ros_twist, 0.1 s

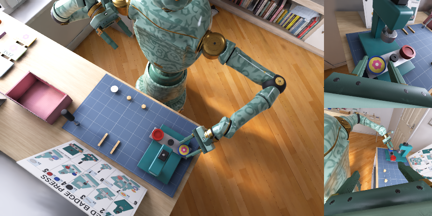R 335 -95 1140, 11 87 -48, 93 8 36, 110. L 545 359 918, 64 -46 -61, -57 -82 2, 56. Base. Camera 760 278 1815, -34 -11 -93, -49 87 8

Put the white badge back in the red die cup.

right_twist: {linear: {x: 0.000, y: 0.000, z: 0.000}, angular: {x: 0.00, y: 0.00, z: 0.00}}
right_gripper: {position: 0.110}
left_twist: {linear: {x: -0.009, y: 0.002, z: 0.015}, angular: {x: 0.00, y: 0.00, z: 0.00}}
left_gripper: {position: 0.056}
cmd_vel: {linear: {x: 0.000, y: 0.000}, angular: {z: 0.00}}
